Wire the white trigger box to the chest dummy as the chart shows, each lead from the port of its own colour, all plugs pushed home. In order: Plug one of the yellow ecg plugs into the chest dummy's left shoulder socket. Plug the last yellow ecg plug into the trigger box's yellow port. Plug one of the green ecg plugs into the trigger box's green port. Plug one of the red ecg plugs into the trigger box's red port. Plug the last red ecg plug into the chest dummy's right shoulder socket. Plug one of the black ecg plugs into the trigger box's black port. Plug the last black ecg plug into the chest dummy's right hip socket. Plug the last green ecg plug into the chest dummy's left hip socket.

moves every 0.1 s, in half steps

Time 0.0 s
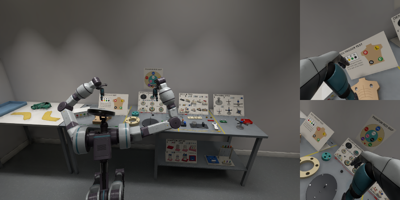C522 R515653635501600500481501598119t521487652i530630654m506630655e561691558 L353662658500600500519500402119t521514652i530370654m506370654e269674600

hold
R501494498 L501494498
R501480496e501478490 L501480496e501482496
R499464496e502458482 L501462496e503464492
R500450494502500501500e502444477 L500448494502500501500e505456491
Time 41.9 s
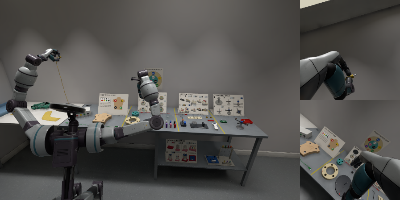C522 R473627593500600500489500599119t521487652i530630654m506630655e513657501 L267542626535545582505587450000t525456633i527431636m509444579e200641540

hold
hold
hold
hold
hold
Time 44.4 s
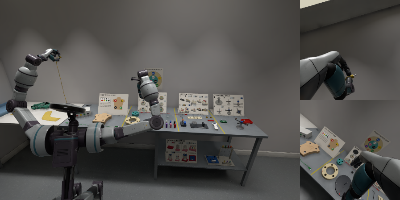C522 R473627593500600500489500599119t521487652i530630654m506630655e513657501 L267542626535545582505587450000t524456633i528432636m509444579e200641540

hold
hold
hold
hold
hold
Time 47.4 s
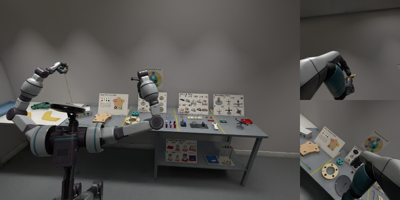C522 R473627593500600500488500599119t521487652i530630654m506630655e513658501 L273578641547549573496584446000t524456633i528432636m509444579e192664540

L532568507490500503500t501492497i501508495e493518495
L554570510486498504500i502509495e503514510
L573570515486498504500t501490496i502510494e514504522
L583570516485498506500t500494498i501507496m500500499
L582564514484496505500t501492497i501508495
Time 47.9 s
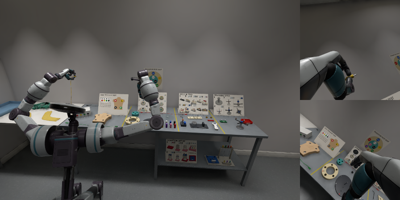C522 R473627593500600500489500599119t521487652i530630654m506630655e513657501 L290597644544559567495577436000t524456633i528431636m509444578e194667544

L580566513484496505500t501493497
L580568513485496506500t501492496i502509494
L580568513485496506500t501490495i502511493m500500501e531496538
L580568513485496506500t501488495i502512493e537490540
L581568511484496505500t501490496i501510494e539490541
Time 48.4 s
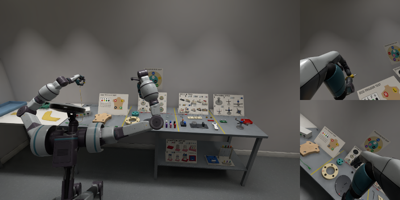C522 R473627593500600500489500599119t521487652i530630654m506630655e513657501 L311616647539570560495567426000t525456633i528431636m509444579e203666555

L581570509484498505500t501494498i501507496m500500499
L580568507485498507500t501493497i501508495
L578570508485496507500t501494497i502507495
L578570506483496507500t501493497i501508495e550492545
L579572504482496509500m500500501e554488540
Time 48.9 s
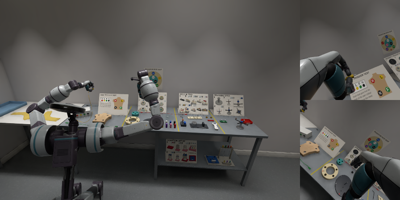C522 R473627593500600500489500599119t521487652i530630654m506630655e513657501 L332636649533581549494554416000t525456633i527431636m509444578e215665567

L577570503484496509500
L577572503484496509500t501491496i502510494
L575576503484496509500t501492496i502509495
L573578502484496509500t501494497i502507496e557500537
L570580499485498507500e558500533
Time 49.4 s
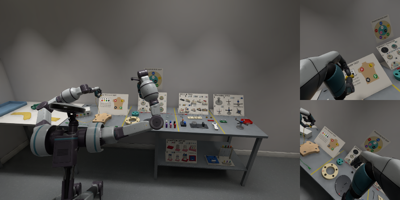C522 R473627593500600500489500599119t521487652i530630654m506630655e513657501 L352657650524590537493540409000t525456633i528431636m509444579e231665578

L568580498485498507500t501493497i501508495
L568582500482498509500t500494497i500507495
L566586499482498509500i501507496
L564584499484498509500t501493497i502508495e560518529
L562588498486498510500t501494497i502507496e559518527
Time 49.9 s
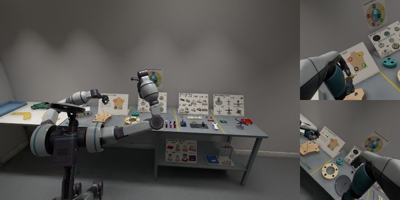C522 R473628593500600499489501599119t521487652i530630654m506630655e513657501 L369681649516596523492525403000t525456633i528431636m509444579e248669587

L561586496487498508500t501493497i501508495e559522525
L559584495487498508500t501491496i501509494e562520522
L556590496485498507500t501492497i501508495e563526520
L556590498487498508500t501493497e557534518
L549592498487500508500t500494497i501507496e558534516
